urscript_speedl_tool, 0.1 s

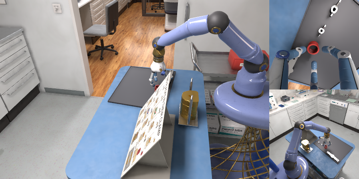R 113 711 1087, 0 100 0, -95 0 31, 51, tips 0 -34 147, 29 16 146, -29 17 147. Base. Camera 779, -2 57 82, 100 4 0

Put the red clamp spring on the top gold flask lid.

speedl(in_tool([0.000, 0.000, 0.000, 0.00, 0.00, 0.00]), a=5)
rq_move(162)
set_thumb([0.000, 0.000, 0.000])
set_index([0.000, 0.000, 0.000])
set_middle([0.000, 0.000, 0.000])
set_base([0.000, 0.000, 0.00])
